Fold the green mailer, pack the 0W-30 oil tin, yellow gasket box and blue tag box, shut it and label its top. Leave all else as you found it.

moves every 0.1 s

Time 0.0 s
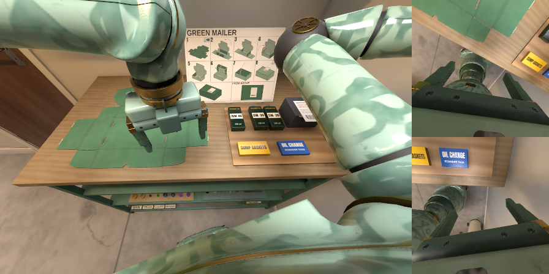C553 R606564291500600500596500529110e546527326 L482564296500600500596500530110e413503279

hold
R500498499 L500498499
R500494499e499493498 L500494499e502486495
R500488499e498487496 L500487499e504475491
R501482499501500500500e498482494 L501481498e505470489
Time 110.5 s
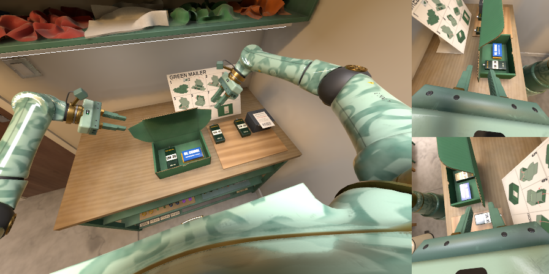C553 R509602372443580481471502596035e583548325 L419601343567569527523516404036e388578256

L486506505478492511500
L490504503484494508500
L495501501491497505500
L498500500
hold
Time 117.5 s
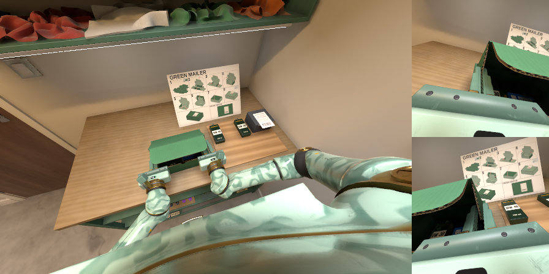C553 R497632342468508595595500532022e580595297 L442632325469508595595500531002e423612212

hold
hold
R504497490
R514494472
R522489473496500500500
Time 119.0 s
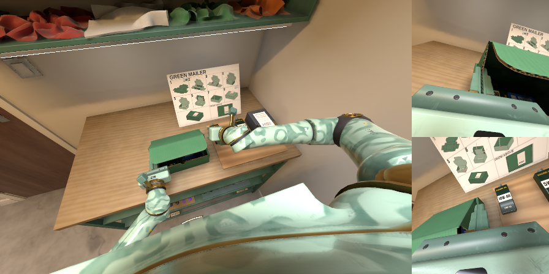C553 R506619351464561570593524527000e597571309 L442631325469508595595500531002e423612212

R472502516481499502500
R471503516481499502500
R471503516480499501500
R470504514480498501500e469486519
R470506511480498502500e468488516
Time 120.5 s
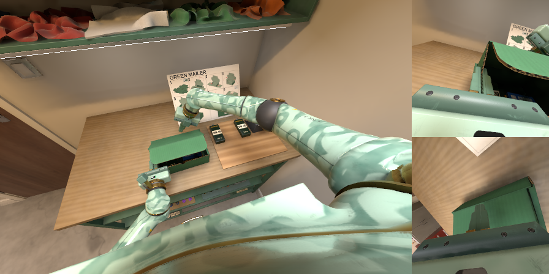C553 R466635362456590499590544502000e548569322 L442632325469508595595500531002e423612212

hold
hold
hold
R497506500500499500500
R494511500
R495512500500499500500
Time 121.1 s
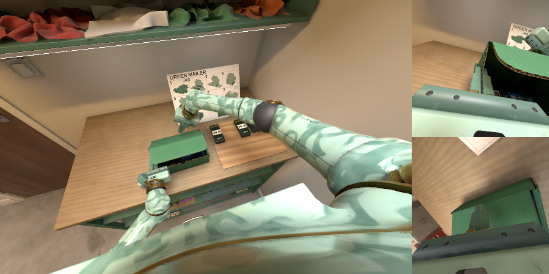C553 R465638362456590498590544503000e546570321 L442632325469508595595500531002e423612212

R498509500
hold
L500501500499500500520
hold
hold
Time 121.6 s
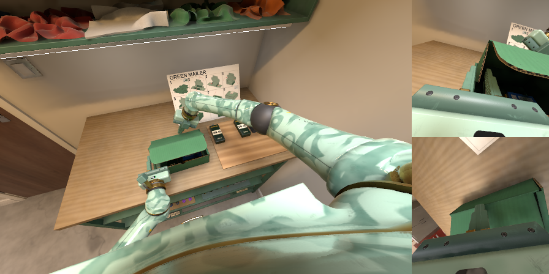C553 R464639362456590498590544504000e544571321 L442632325469508595595500531022e423612212

hold
L501499497
L506498482499502500500
L512496467497504500500e489495474
L518494463494509500500
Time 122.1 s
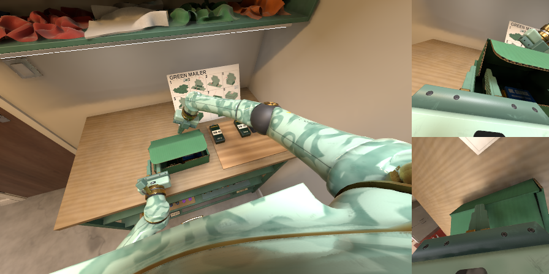C553 R464639362456590498590544504000e544571321 L444631317472511595596501528022e421611206

L522493469492512500500
L525491475491514500500
L526490480491514500500e480491492
L518493488494509500500e476492508
Le473493523
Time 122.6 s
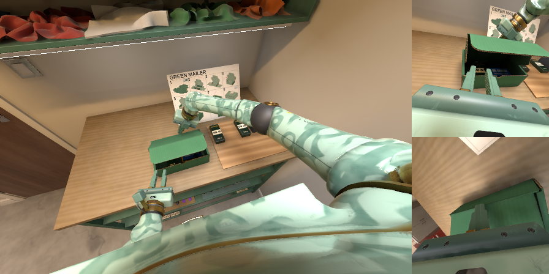C553 R464639362456590498590544504000e544571321 L455627305492525597600503508022e410606200

L501499501500501500500e473493531
Le475492532
Le478491532
Le481490533
Le483489534
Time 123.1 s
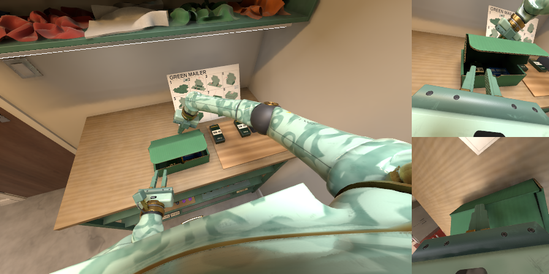C553 R465639362456590498590544504000e544571321 L456627305493525597600503507022e398601216

L504497501499502500478e486489532
L515490501495507500500e490491525
L526482503491512500500e494493521
L530478507490514500500e497493523
L530477510490515500500e498492527
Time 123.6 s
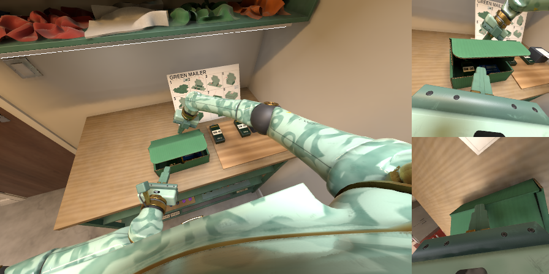C553 R465639362456590498590544504000e544571321 L465621306506535594600503492000e394597230

L529477512490515500500e498488535
L527479514491514500500e498483542
L524482517492512500500e501483541
L520486518494509500500
L513491514496506500500
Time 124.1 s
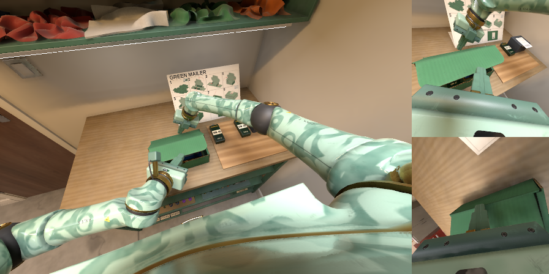C553 R464639362456590498590544504000e544571321 L478611314526548584595501470000e394590249

L507496508
L502498503
hold
hold
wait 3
L499500500
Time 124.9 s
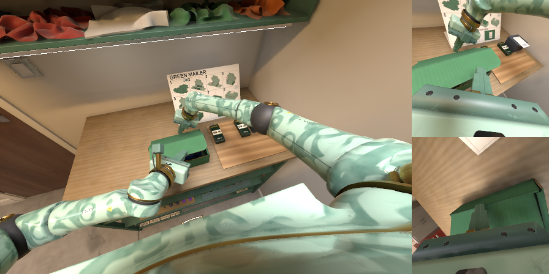C553 R464639362456590498590544504000e544571321 L480610316528550582594500467000e395589252

hold
hold
L497510508
R501503500 L494520514
L495519511
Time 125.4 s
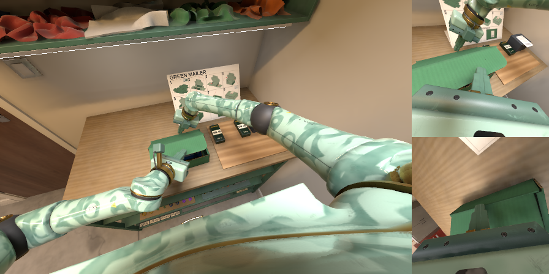C553 R464639362456590498590544504000e544571321 L478615320528550582594501467000e395589252

L498514504
L499513503e500500500
L498515504e500499501
R501504499 L497517507e501501501
L497520509e502502500
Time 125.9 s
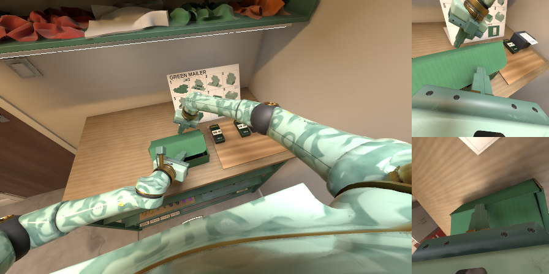C553 R465639362456590498590544504000e544571321 L477623322529549582594500467000e395589251

R501505499 L496520511e503501502
L495519513499499500500
R501506499 L495516512
L496514509
R501506499 L498515505
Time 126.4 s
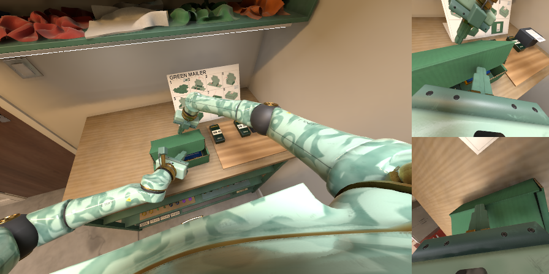C553 R464640362456590498590544504000e544571321 L476631327529550582594500467000e396590252

R501507498 L499517501
R501507498 L500519497
R501507498 L501519494
L504512487e504507492
L505502481e501505492
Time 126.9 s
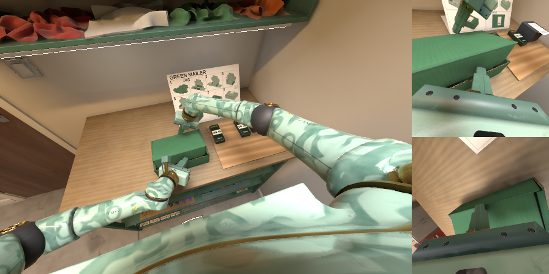C553 R465640362456590498590544504000e544572321 L477639322528550582594500467000e398594249

L500484484497500501500e493496497
L494468491494500502500e487487505
L489460499492500503500e485480512
L488462506491500503500e487478517
L487475519492500503500e491477522
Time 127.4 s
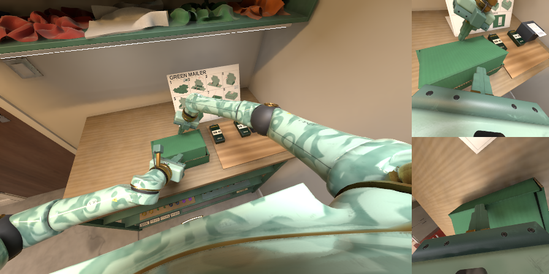C553 R465641362456590498590544504000e545572321 L473623321526560576595500468000e393587252

L487491530492500503500
L489510530492500503500
L493525521492500502500
R501506498 L497531507
R501507498 L500529497
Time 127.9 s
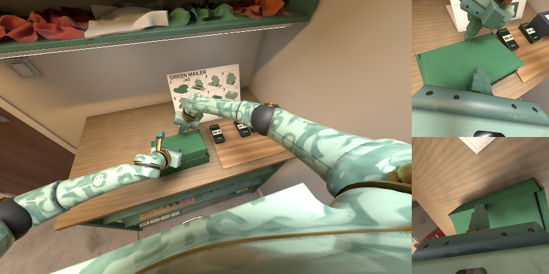C553 R465641362456590498590544504000e545572321 L469630331523569568595500468000e394582259

L501531495
R501505498 L500530496e506509496
L500519497e504504499
L500506499e501501500
Le501500500
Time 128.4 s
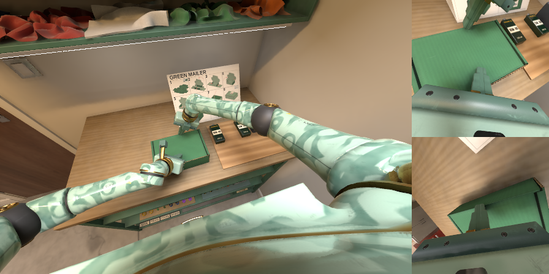C553 R465641362456590498590544504000e545572320 L469641330523569569595500468000e396586257

hold
R502501498 L501499499499500500500
R507484499502499498500 L500487498496497500500
R513466500504497496525 L499475496493494498534
R519461500508493494500 L494472495490491497500
